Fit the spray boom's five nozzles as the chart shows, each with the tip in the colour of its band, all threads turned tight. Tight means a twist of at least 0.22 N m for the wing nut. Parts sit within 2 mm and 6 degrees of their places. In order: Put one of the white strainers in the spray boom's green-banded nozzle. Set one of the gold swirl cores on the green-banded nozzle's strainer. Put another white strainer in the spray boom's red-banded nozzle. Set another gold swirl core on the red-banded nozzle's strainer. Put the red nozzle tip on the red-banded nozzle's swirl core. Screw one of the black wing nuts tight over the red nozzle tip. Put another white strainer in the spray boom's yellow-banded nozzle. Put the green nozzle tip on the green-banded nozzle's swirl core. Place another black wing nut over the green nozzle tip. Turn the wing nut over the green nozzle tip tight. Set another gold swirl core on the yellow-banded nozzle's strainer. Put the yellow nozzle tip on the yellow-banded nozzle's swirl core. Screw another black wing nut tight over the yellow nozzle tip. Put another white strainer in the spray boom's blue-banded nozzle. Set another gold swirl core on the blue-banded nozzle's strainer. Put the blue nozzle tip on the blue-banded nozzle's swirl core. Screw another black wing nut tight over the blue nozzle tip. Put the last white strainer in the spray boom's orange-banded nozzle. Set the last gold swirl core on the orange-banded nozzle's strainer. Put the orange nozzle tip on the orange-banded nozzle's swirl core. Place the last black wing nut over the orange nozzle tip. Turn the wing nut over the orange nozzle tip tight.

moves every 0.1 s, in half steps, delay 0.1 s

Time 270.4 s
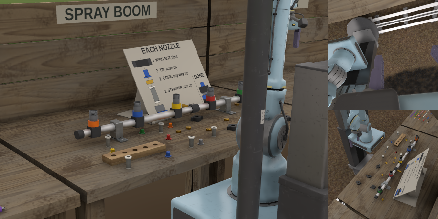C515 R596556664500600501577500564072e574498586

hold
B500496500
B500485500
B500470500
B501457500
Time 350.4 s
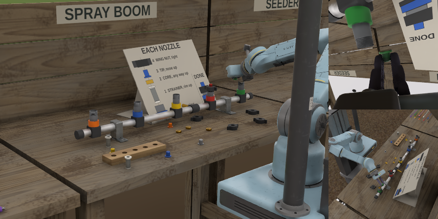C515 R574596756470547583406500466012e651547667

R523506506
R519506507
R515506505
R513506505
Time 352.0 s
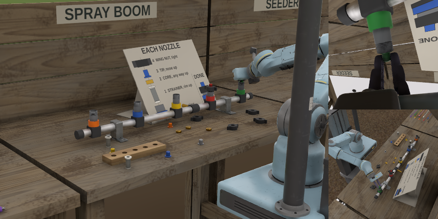C515 R581599758470546583406500466012e655550666

R499500502500500500510
R499500502500500500507
hold
hold
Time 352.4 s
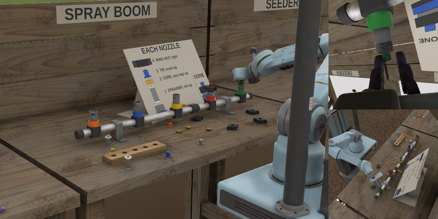C515 R581599759470546583406500466019e655550666

R501502498
R503504499
R503498499
R500484500
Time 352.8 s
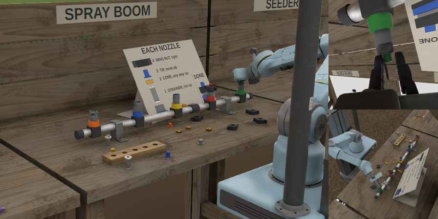C515 R581600758470546583406500466019e655551666

R496470492498500499540
R485464476498498499540
R474468455498498499540
R460480433498498499530
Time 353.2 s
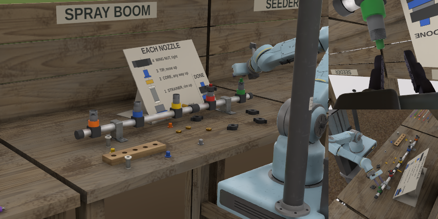C515 R579594755469547583406500465039e653544664

R451494417496498499500e493474485
R450508413496498499500
R448522414496496499500
R447532416496496499500
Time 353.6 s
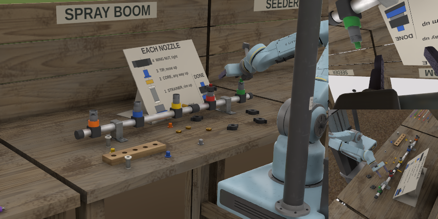C515 R569593737468549581407500464062e651538660

R448540418496496499500
R451548423496496499500e472514532
R451558428494496498500e466524543
R452564432494496498500e457530551
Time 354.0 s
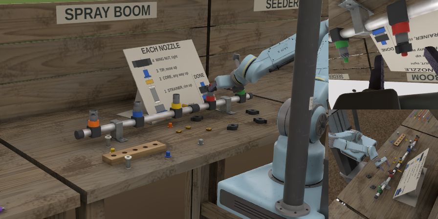C515 R559601722467552579408500461062e646539664

R452570438496496499500e448538558
R452574449496498499500e442550562
R456574461496498499500
R459568477
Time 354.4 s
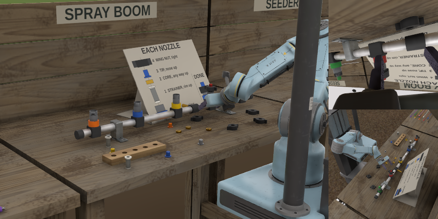C515 R549616709465554576409500459062e635547676

R468552495499498497500
R476532507
R488514511
R495504507
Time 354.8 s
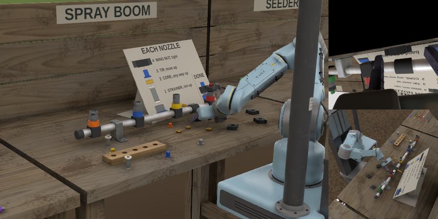C515 R541628707465556575409500458062e626557685

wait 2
R500500500
hold
R499500510
R496500524
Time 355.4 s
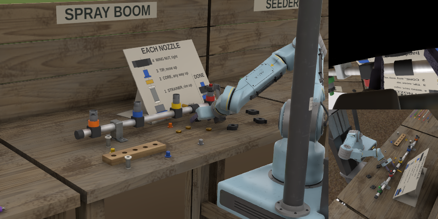C515 R541628708465556575409500458062e625557686

R494500523
R494502517
R492502516e504510506
R491502520
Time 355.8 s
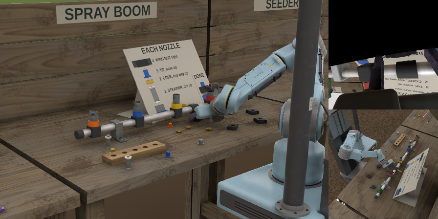C515 R540628712465556575409500458062e625558686

R490502518
R488502511
hold
R497500501
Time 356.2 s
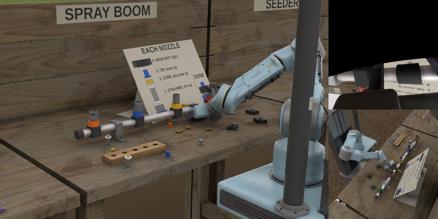C515 R538629716465556575409500458062e624560687

R500500500500500500485
hold
hold
hold
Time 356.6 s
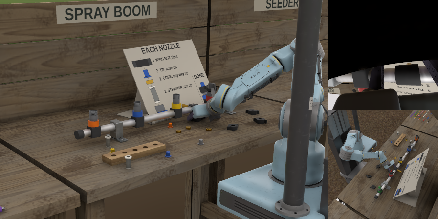C515 R537629716465556575409500458054e624560687

hold
R507498487
R514496471500500500490
R525490454
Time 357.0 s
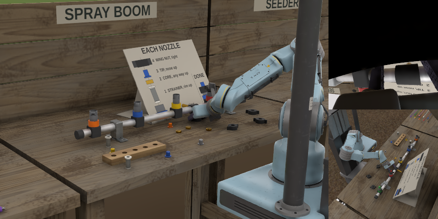C515 R538629715465556575409500458053e624559687

R533484442e521478484
R548466453500502500500
R560448479
R566436511499504502500
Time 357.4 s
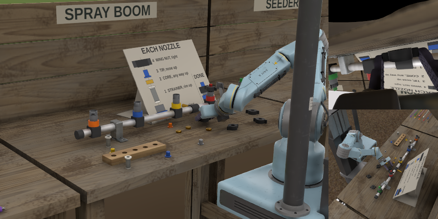C515 R545624704465556575409500458053e629554683

R570432535e584442419
R567436555500504500500e578456423
R565442563500504500500e564466431
R564450571500504500500e551474439
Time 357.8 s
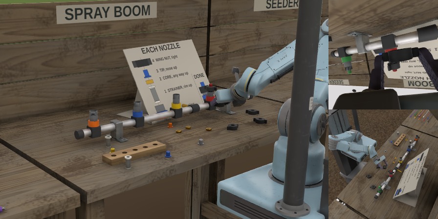C515 R559611710467556576408500460053e646541667

R563454575500504500500e539480450
R563460579
R561464581500504500500
R560468583
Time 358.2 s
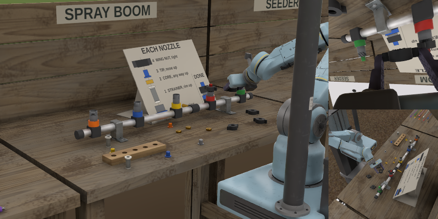C515 R573600726469556577407500463053e654536655

R556472583502504501500e499492491
R549480577e496498501
R538486566500502500500e488498509
R523494548e489500513
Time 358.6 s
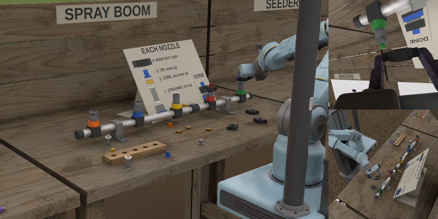C515 R584595741471556578406499465053e654534653

R510502531e493506514
R503506516e496508511
Re498504506
hold
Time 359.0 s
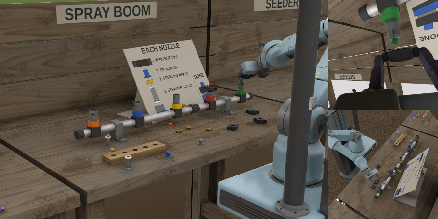C515 R589594751471556578406499465053e652534655

R500500500
hold
R496502511
R491504525
R489506530
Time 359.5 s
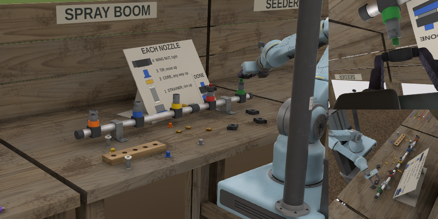C515 R589594751471556578406500465053e652535656

R491504526501500498500
R493504521
R493504519
R497506514
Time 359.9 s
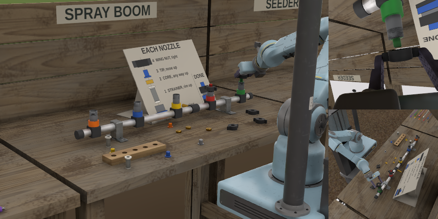C515 R586595758471556578406500465053e648536660

R497506509
R497508503
R500512500
R500516500
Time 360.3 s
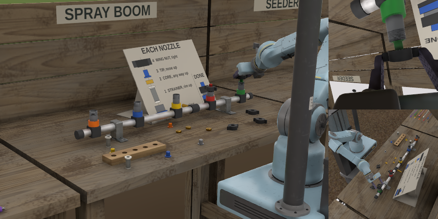C515 R586597760471556578406500465053e647537662

R500516500e512522508
R498516499
R500514500
R500514500
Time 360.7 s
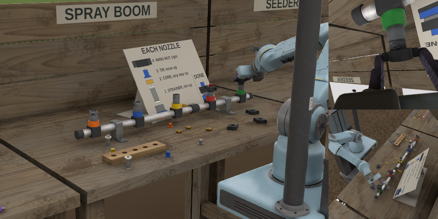C515 R586600760471555578406500465053e649541664

hold
hold
R497508501
R497504503
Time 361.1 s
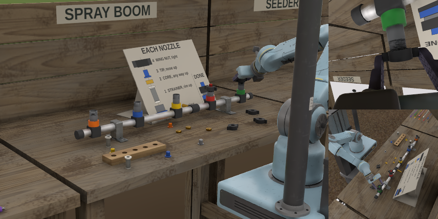C515 R586600760471555578406500466053e650542664

R496502499
R498502495
R500502500
R502502507
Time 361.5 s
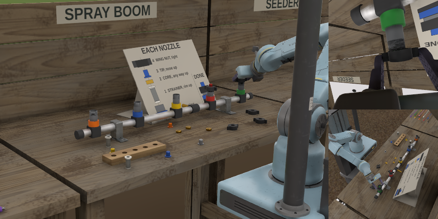C515 R585600760471555578406500466053e649541664

R501502503
R504502495
R503502497
R502502505
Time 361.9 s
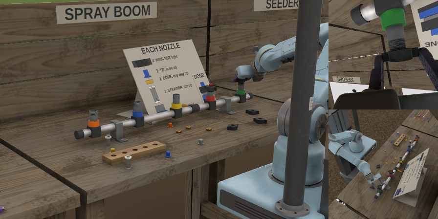C515 R585600760471555578406500465053e649541664

R501502503
R503502497
R503500499
R503500503
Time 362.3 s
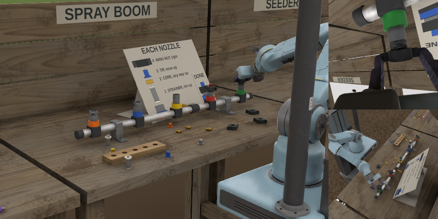C515 R586600760471556578406500465053e649541664

R504500501
R504500495
R501502496
R501504498
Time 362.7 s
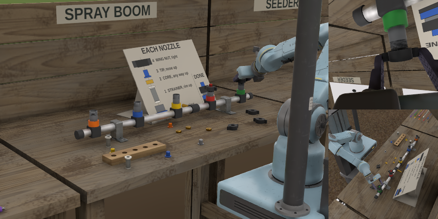C515 R586600760471556578406500465053e650541664

R498506499
R498508499
hold
hold
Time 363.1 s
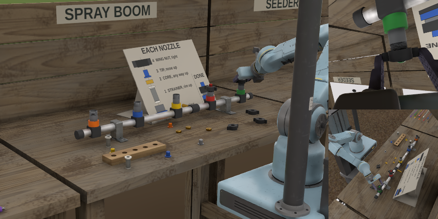C515 R586601760471556578406500466053e650542664

R500500500500500500500
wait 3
R500500500500500500517
hold
hold
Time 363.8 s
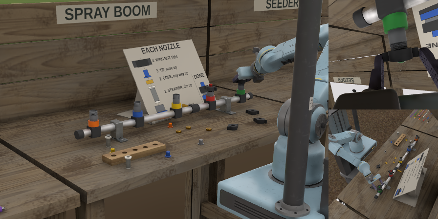C515 R586601760472556578406500466059e650542664

hold
R500502500
R504502501
R507504498496500499500
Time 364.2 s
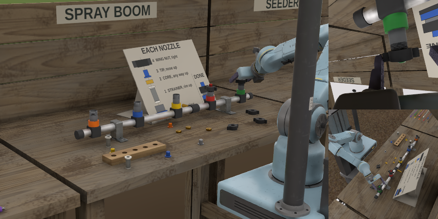C515 R586601760471556578406500466070e650542664

R510502489487500495500
R507502479479500493500
R504496478480500491500e435432479
R496496475480502491500e460460486
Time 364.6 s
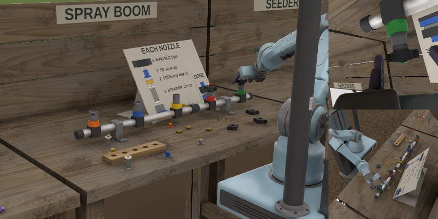C515 R587602757474564572406500465070e643534662

R486498468477502492500e487486493
R478502467475500491500e497500501
R466502475472500490500e488508515
R453502483468500489500e472516531
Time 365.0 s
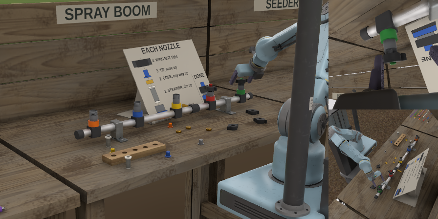C515 R585601752478575562406500466070e638529660

R450504497464500487500e461524544
R454504509464502487500e452532553
R466504524465502486500
R478502533465500486500
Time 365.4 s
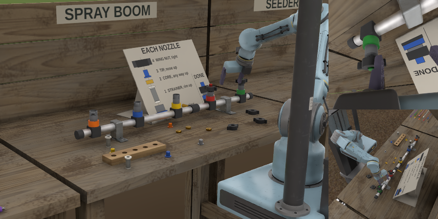C515 R575602751485590541406500466070e630533669

R487502538464500487500
R491504539466500488500e435566560
R504504535469500487500e438572555
R521504531471502486500e441572547
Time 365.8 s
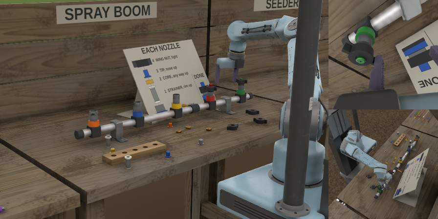C515 R571602759494599513406499465070e617545682

R534502523478502490500e463558534
R541504516e498536518
R546502501499500497500e533516503
R543502486e553502493
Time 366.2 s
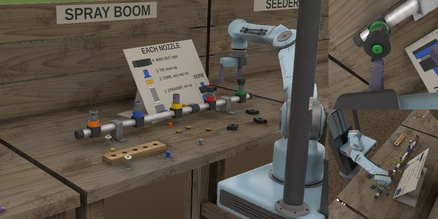C515 R579603763499600500406499466070e609557689

R535500474e562496488
R523500464e559488483
R512500460e550482479
R503500456
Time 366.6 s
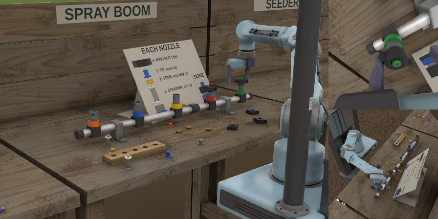C515 R585603757500600500406500466070e621557686

R488500462
R473500469
R460500482
R455500490
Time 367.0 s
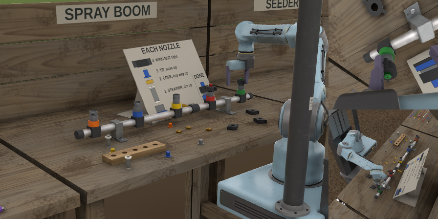C515 R581603750500600500406500466070e627552683

R458500506
R464500523
R473500535
R482502538
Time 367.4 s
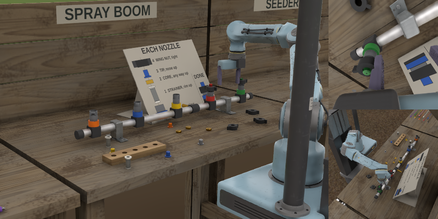C515 R573603753500600500406500466070e619553685

R494500540
R509500541
R524500534
R536500525e503524510
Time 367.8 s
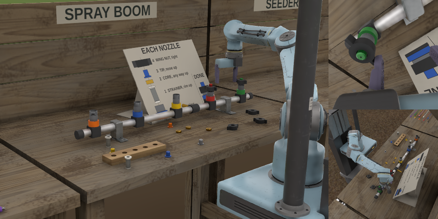C515 R572603760500600500406500466070e611558689

R543502511e528522506
R545502499e541510498
R538500482e551494488
R526500469
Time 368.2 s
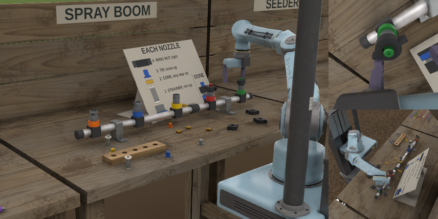C515 R581603763500600500406500466070e615562690

R518500460
R511500457
R498500459
R481500464
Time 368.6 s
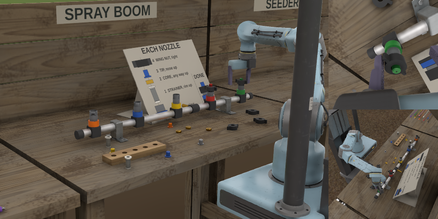C515 R585603754500600501406500466070e626557685

R465500473
R459500484
R456500497
R459500513e462514518
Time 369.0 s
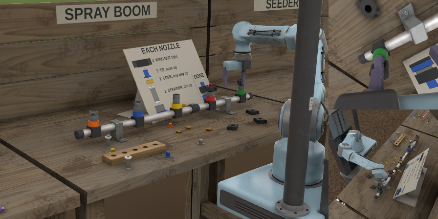C515 R578604749500600500406500466070e626554684

R467502529
R477502536
R489500538
R500500542
